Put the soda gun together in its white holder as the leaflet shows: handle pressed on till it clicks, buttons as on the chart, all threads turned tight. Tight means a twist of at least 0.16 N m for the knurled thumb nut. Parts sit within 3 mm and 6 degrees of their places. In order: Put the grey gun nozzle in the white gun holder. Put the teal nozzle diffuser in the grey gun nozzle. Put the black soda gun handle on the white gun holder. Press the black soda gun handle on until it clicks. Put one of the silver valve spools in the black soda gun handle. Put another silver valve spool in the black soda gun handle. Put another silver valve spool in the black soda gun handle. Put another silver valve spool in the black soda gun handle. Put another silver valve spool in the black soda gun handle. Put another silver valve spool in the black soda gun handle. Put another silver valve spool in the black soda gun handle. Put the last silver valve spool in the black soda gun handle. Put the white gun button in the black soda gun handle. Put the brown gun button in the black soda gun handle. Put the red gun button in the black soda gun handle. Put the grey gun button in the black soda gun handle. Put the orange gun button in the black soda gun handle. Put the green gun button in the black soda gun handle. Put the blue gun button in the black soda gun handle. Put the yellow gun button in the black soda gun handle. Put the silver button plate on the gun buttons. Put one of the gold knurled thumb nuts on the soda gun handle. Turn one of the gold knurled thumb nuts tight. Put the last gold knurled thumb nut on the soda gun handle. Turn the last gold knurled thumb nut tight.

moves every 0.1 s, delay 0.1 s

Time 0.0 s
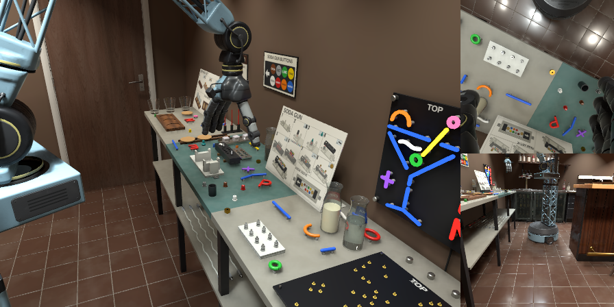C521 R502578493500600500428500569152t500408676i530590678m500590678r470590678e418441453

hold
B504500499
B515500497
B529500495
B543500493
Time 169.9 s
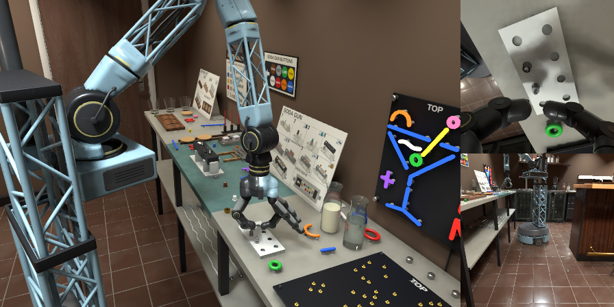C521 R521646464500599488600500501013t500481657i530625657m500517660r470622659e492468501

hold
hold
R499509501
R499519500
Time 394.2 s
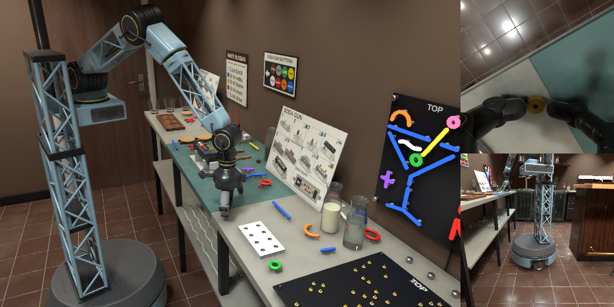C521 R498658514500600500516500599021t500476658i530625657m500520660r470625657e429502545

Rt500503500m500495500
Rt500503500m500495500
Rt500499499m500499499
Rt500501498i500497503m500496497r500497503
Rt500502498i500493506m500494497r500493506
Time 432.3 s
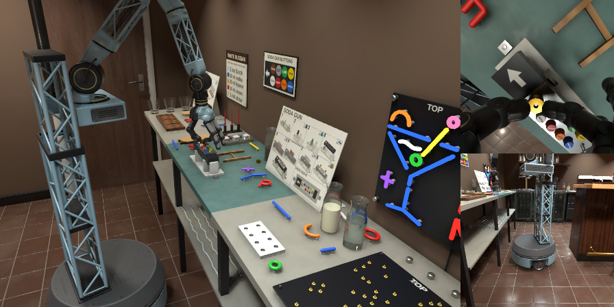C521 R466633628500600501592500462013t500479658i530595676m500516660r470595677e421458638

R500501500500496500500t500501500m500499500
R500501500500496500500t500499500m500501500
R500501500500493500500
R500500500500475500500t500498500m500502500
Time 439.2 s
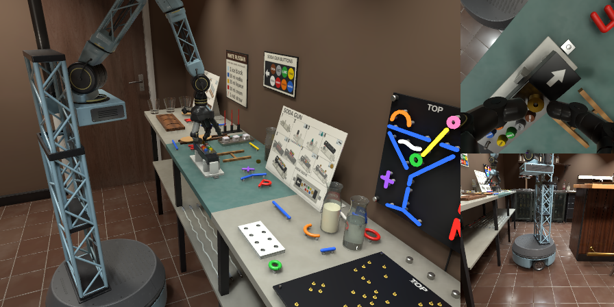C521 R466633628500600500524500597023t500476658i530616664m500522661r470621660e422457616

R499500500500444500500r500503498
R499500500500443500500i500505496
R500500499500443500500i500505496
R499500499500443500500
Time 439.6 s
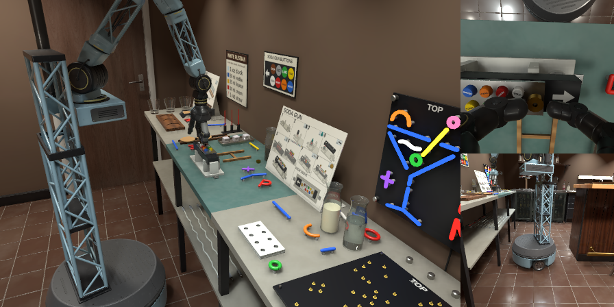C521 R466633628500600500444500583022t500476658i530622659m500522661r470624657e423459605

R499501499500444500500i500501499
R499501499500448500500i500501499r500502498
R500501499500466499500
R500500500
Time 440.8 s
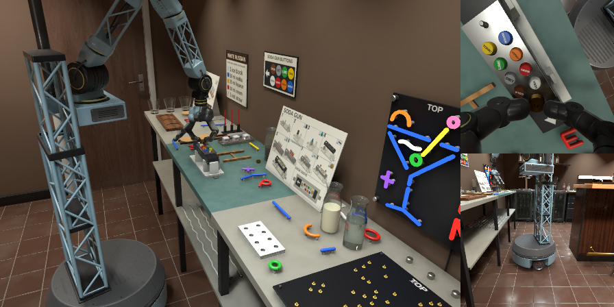C521 R466633628500600500402500521014t500479659i530623658m500517661r470622660e423461595

R500501500501525500500t500507495i500498502m500488492r500499501
R501501501500545500500t500513492i500494505m500482488r500495504
R501500502500555500500i500491507m500481488r500492506
R501500502500557500500t500514493i500491507m500479488r500491506
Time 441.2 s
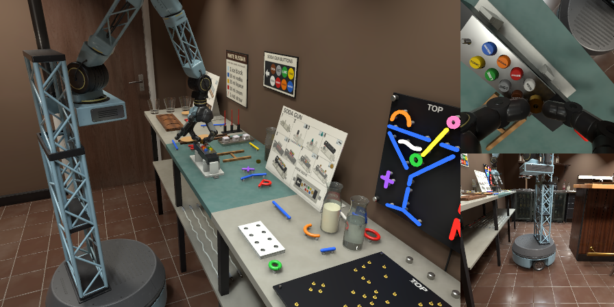C521 R465633628500600500420500560013t500479658i530618662m500516660r470618663e423459603

R501500501500557500500i500494505r500492506
R501500501500557500500i500497502r500492505
R501500501500557500500r500492505
R502501500500557500500i500498501
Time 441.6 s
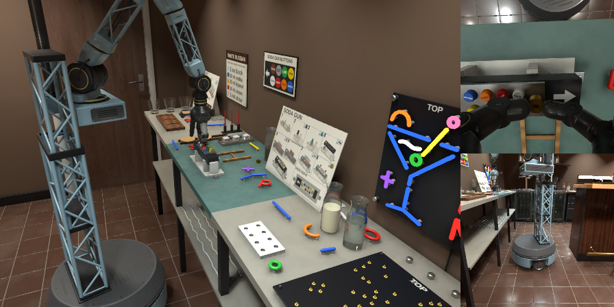C521 R466633628500600500490500599013t500480658i530609670m500516661r470608670e422457614

R502501500500556501500i500497502m500479487r500494503
R502501500500556501500i500497502r500494503
R501501499500557500500i500496502r500494503
R501501499500557500500i500499501r500495502
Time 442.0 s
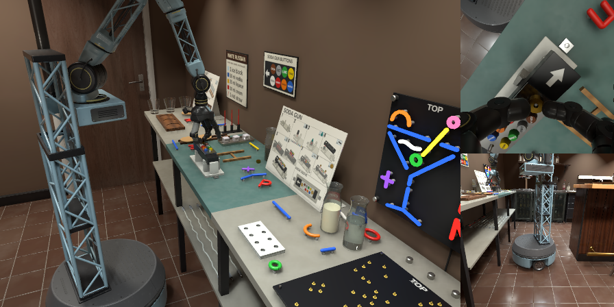C521 R466633628499600500566501575013t500480658i530606671m500516661r470600674e422457624

R501501499500556500500i500499500r500496502
R501501499500556500500i500499501r500496501
R500501499500557500500i500501499
R500501499500553500500e499503525
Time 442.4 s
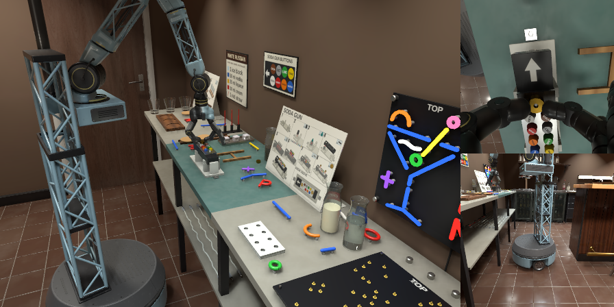C521 R466633628500600500600500503013t500480658i530602674m500516661r470595676e422457633

R500501499500534500500
hold
hold
hold
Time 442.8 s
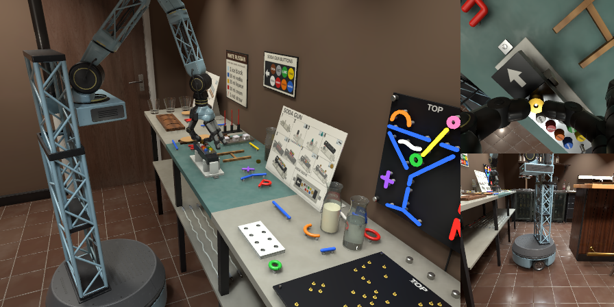C521 R466633628500600500593500463013t500480658i530603674m500516661r470594676e421458637

R500501500500498500500t500507496i500503498m500489494
R500501500500497500500t500499500i500501500m500499500
R500501500500496500500m500501500
R500501500500492500500t500499500
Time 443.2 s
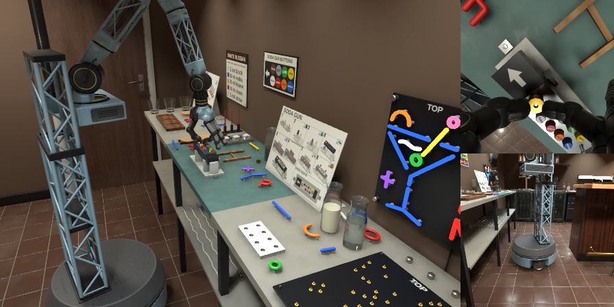C521 R466633628500600500593500464013t500479658i530602674m500516661r470594676e421458637

R499500500500474500500t500499500m500502500
R500499500500455500500t500498500m500503500r500502499
R500499500500444500500t500496500i500501499m500506500r500504498
R500499501500442500500t500497500i500507496m500505500r500510495
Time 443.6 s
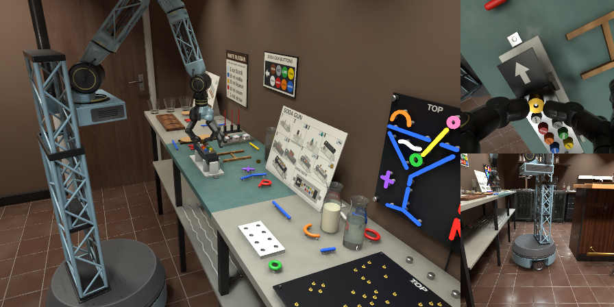C521 R466633628500600500600500508017t500478658i530603673m500518660r470595676e422457631

R499500501500443500500i500514490m500503500r500515492
R499500500500443500500t500500499i500514490r500520488
R499500500500443500500t500501500i500511491
R499499500500443500500i500509492m500499500r500511492
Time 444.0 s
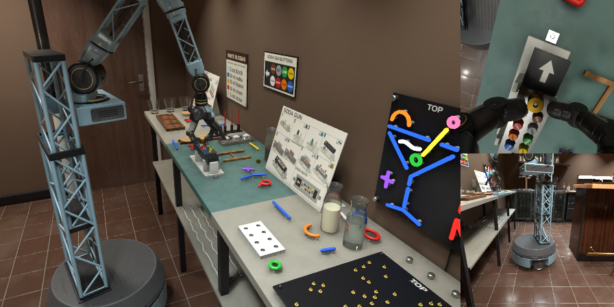C521 R466633628500600500561501579023t500476658i530616664m500522661r470613666e422457621

R499500500500443500500i500507494r500508494
R499500500500443500500r500506495
R499500500500444500500i500503498r500505496
R499500500501444500500
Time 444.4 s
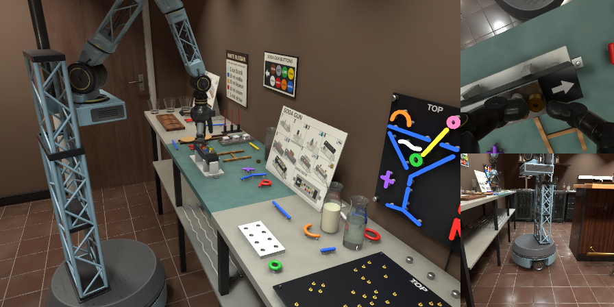C521 R466633628500600499482501598021t500476658i530624657m500521660r470622659e422458611

R499500499501443500500
R500501498500443500500
R500501499500444500500
R499501500500448500500
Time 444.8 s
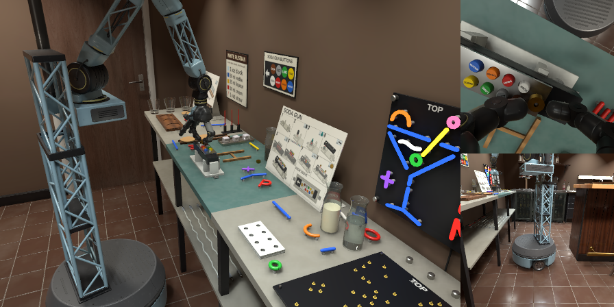C521 R465633628500600499416500554021t500476658i530625657m500521660r470625657e423461599

R500500499500466499500
hold
hold
hold
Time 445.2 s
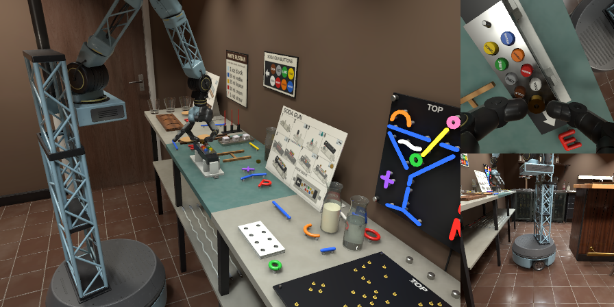C521 R465633628501600500401501516021t500476658i530625657m500521660r470625657e423462594

Rt500502500m500498500
R499500500500502501500t500505500m500495500
R499500501500503501500m500494500
R500500501500503500500t500504500m500494500
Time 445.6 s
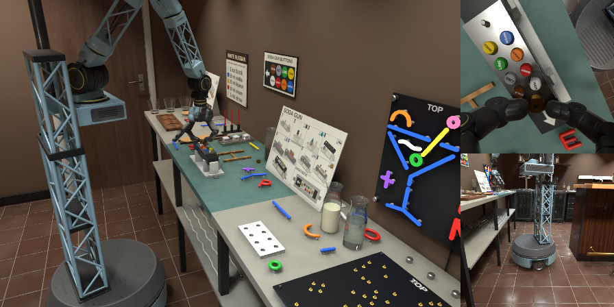C521 R465633628500600500402500518017t500478658i530625657m500518661r470625657e423462594

R500500500500503500500t500499499m500494499
R500500500500507500500t500504497i500498501m500492496r500497503
R500501501500525500500t500509494i500495504m500485491r500493506
R501501501500544500500t500513492i500493506m500480487r500493506
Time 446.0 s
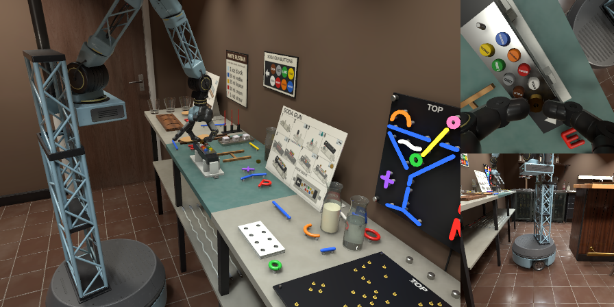C521 R465633628500600500404500527014t500479658i530623658m500516661r470624658e423461597

R501500501500555500500i500492506r500492506
R501500501500557500500t500514493i500492506m500478487r500492506
R501500501500557500500i500492506r500492506
R501500501500557500500i500492505r500492505
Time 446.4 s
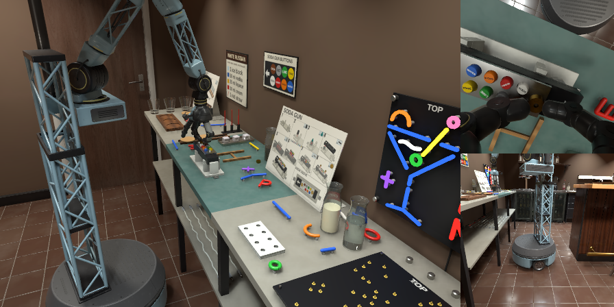C521 R465633628500600500450500587014t500479658i530614665m500516661r470614665e423458608

R501501501500557500500i500492505r500492505
R501501500500556500500i500492505r500492505
R501501500500556500500i500492505r500492505
R501501500500557500500i500492505m500478486r500492504
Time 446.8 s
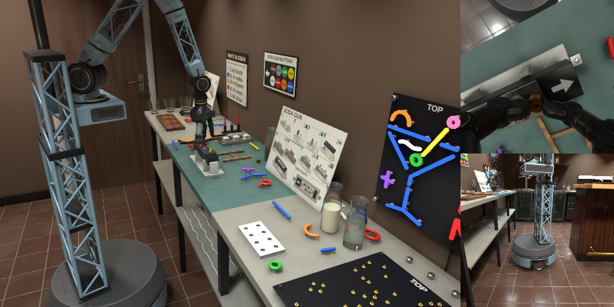C521 R466633628500600500530500595014t500479658i530605671m500516661r470605672e422457619

R501501500500557500500
R501501500501557500500
R501501499501556500500i500499500r500496502
R501501499500556501500e500502527
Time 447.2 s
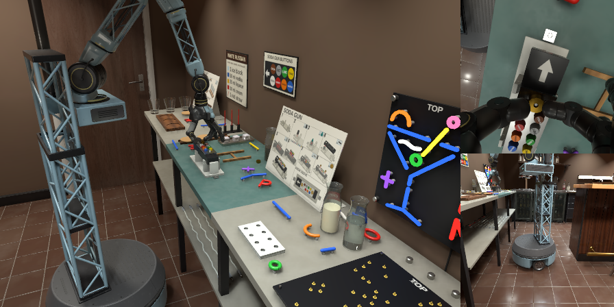C521 R466633628500600500591500542014t500479658i530598675m500516661r470598675e422457627

R500501499500556501500
R500501500500553500500i500498501
R500501500500534499500
R500501500500513500500
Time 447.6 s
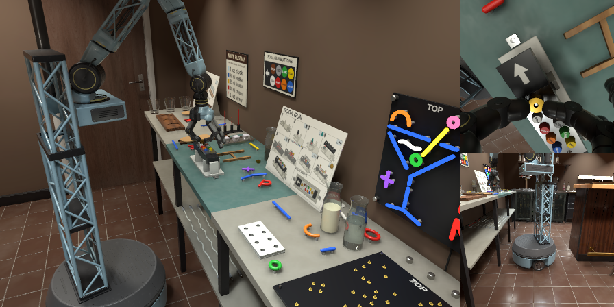C521 R466633628500600500594500467014t500479658i530597676m500516661r470594677e421458637

hold
hold
R500500500500500500500
hold
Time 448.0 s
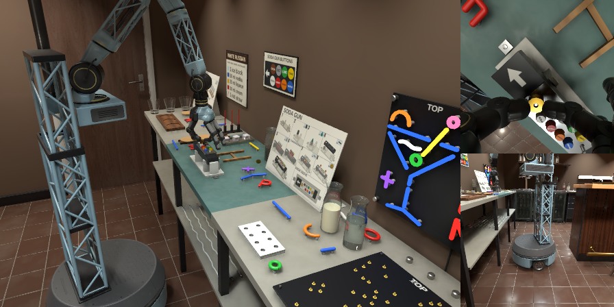C521 R466633627500600501593501462014t500479658i530596676m500516661r470594677e421458637

hold
hold
R500501500500498500500t500512494m500481489
R500501500500496499500t500505498m500492496
R500501500500496499500t500499500m500500501
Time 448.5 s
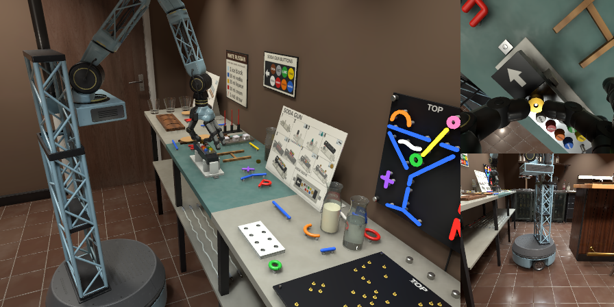C521 R466633627499600501593501463014t500479658i530596676m500516661r470594677e421458637

R500501500500493500500m500501500
R500501501499476500500t500499500
R500500501499458500500t500498500m500502500
R500499501500448500500t500497500m500503500
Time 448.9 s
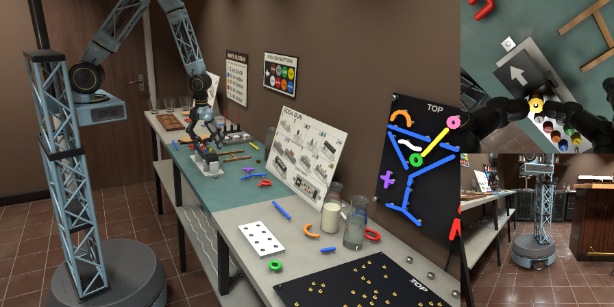C521 R466633628500600500599500487016t500478658i530596676m500517661r470594677e421458634

R500499500500446500500t500496500i500502499m500505500r500502499
R499500500500445500500t500498500i500515492r500516491
R499500501500446500500i500520488m500502499r500517491
R499500500500446500500t500501499i500520487r500516490
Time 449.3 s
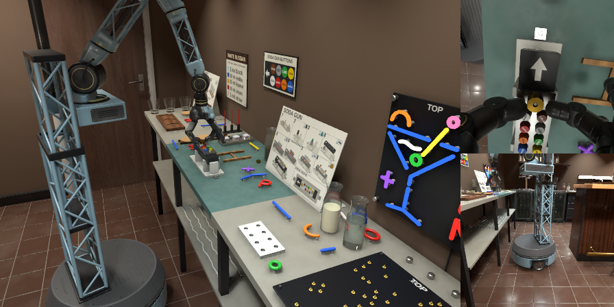C521 R466633628500600500579500561023t500475658i530604672m500522661r470602673e422457624

R499499500500446500500i500515489r500516489
R499500500500446500500t500501500i500510492r500513490
R499500500500447500500r500510492
R499501500500447500500i500503497
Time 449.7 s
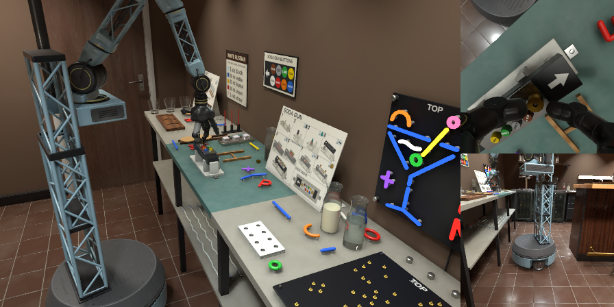C521 R466633628500600500513500599022t500476658i530622660m500521660r470622660e422458615

R500500499500446500500i500502498r500503497
R499500499500446500500r500503497
R499500499500450500500i500504497
R500501500500468500500r500504496
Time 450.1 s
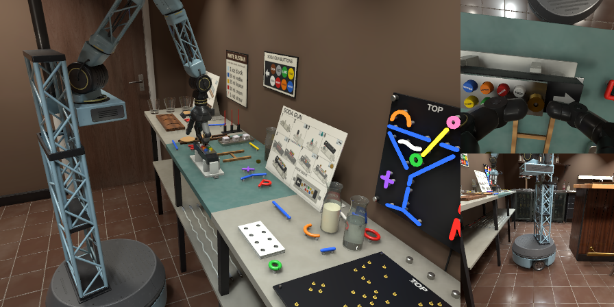C521 R465633628500600499440500580022t500476658i530622659m500522660r470622660e423459604

Ri500502498
hold
hold
R499500500501502500500t500502500m500498500r500503497
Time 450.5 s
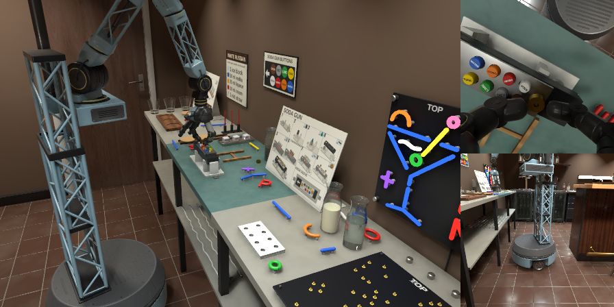C521 R466633628500600499426500567022t500476658i530625657m500521660r470622659e423460603

R499500500501502500500t500505500m500495500
R500500500500503500500
R500500500500503500500t500499500m500495500r500503497
R500500500500503500500m500495500
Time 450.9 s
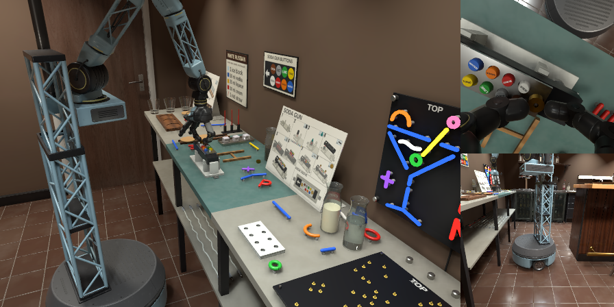C521 R466633628500600500428500570015t500479658i530625657m500517660r470621660e423460603

R500500500500506500500t500502498m500497498r500503497
R500500500500523500500t500508496i500494505m500490494r500500499
R501500501500542500500t500512494i500493506m500483489r500497503
R501500501500552500500t500513493i500493506m500480487r500494505
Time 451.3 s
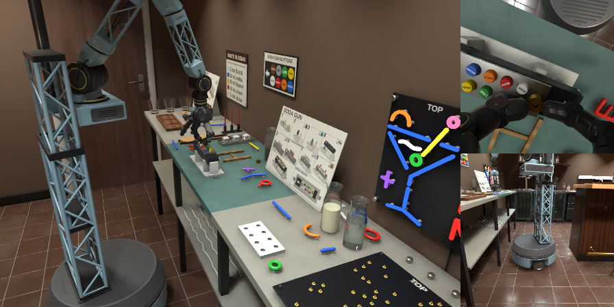C521 R466633628500600500445500584015t500478658i530622659m500517660r470619662e423459607

R501500501500554500500t500514493i500492506m500479487r500494505
R501500500500554500500i500492506r500493505
R501500500500554500500i500492506r500494504
R501500500500554500500i500492505r500496503
